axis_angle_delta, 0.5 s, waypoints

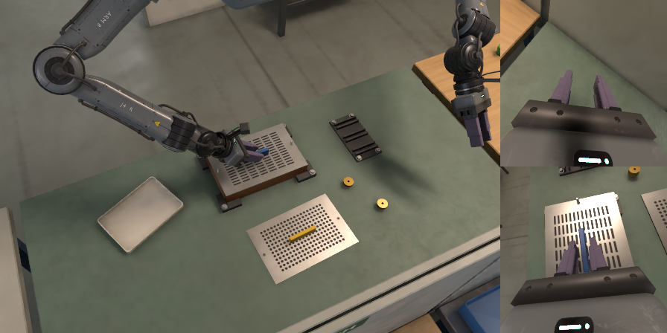R 281 -149 71, 0 73 -68, 100 0 0, 24. L 564 349 208, 77 -4 -64, 25 -90 35, 42. Base. Camera 924 -452 1087, -50 22 -84, 41 91 0

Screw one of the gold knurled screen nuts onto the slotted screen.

right position: 0.2 0.5 2.0; rotation: 0.14 0.77 -0.63 0.4; gripper: 4.2
left position: 0.0 0.0 0.0; rotation: 0.17 0.25 -0.95 0.5
base: 0.1 0.0 0.0
